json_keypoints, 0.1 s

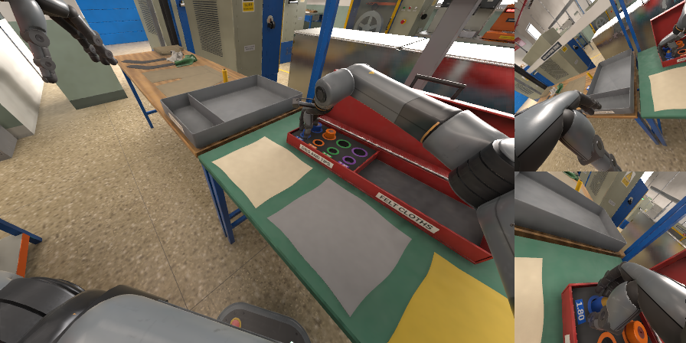R 724 -17 54, -1 0 -100, 98 20 -1, 36, tips 17 20 124, 26 73 125, 6 74 125, -13 40 65. L 412 445 322, 0 0 -100, -100 0 0, 96, tips 17 13 122, 29 -106 123, 6 -107 125, -18 -107 121. Base. Head 14 46. Camera 128 20 416, 68 17 -72, 25 -97 0
{"right": {"points": [725.1, -17.2, 173.7, 696.7, -22.7, 53.9, 752.1, -11.5, 53.5], "thumb": [16.7, 20.3, 123.7], "index": [25.9, 72.7, 124.6], "middle": [5.6, 73.8, 124.9], "ring": [-13.2, 40.5, 64.6]}, "left": {"points": [412.1, 444.8, 442.2, 354.1, 444.7, 322.2, 470.1, 444.7, 322.2], "thumb": [16.9, 12.7, 121.9], "index": [29.1, -106.0, 123.5], "middle": [5.6, -106.9, 124.6], "ring": [-18.0, -107.0, 121.0]}, "base": [0.0, 0.0, 0.000], "head": [0.249, 0.798]}

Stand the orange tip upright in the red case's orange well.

{"right": {"points": [725.1, -17.2, 173.6, 697.0, -22.6, 53.7, 751.7, -11.6, 53.4], "thumb": [16.4, 20.3, 122.9], "index": [25.9, 72.8, 124.6], "middle": [5.6, 72.8, 124.9], "ring": [-13.2, 40.6, 66.9]}}
